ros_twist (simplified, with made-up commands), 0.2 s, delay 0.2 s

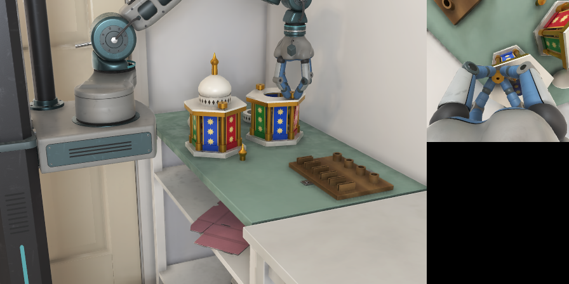R 605 85 915, 0 0 -100, -20 98 0, 20, tips 0 -18 156, 19 0 157, 0 20 156, -20 0 157. Base. Camera -173 -1286 1304, 34 88 -33, 93 -37 -1

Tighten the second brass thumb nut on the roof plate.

twist: {linear: {x: 0.000, y: 0.000, z: 0.000}, angular: {x: -0.01, y: 0.01, z: -1.97}}
gripper: {position: 0.005}
thumb: {thumb_x: 0.000, thumb_y: 0.000, thumb_z: 0.000}
index: {index_x: 0.000, index_y: 0.000, index_z: 0.000}
middle: {middle_x: 0.000, middle_y: 0.000, middle_z: 0.000}
ring: {ring_x: 0.000, ring_y: 0.000, ring_z: 0.000}
cmd_vel: {linear: {x: 0.000, y: 0.000}, angular: {z: 0.00}}
